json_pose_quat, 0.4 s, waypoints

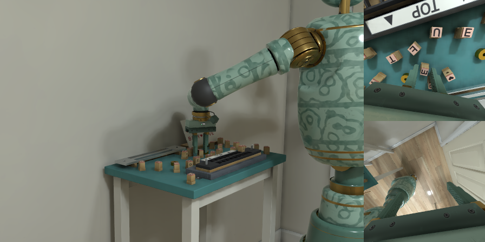R 339 -458 342, 0 0 -100, 0 -100 0, 110. L 478 267 31, 0 0 -100, 29 96 0, 30. Base. Camera -804 1380 438, 77 -61 -17, -62 -78 1
{"right": {"position": [0.339, -0.458, 0.342], "rotation": [0.001, 1.000, 0.002, 0.000], "gripper": 0.110}, "left": {"position": [0.478, 0.267, 0.031], "rotation": [0.000, 0.149, 0.989, 0.001], "gripper": 0.030}, "base": [0.000, 0.000, 0.000]}

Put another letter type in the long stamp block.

{"right": {"position": [0.339, -0.457, 0.342]}, "left": {"position": [0.477, 0.267, 0.030], "gripper": 0.000}}
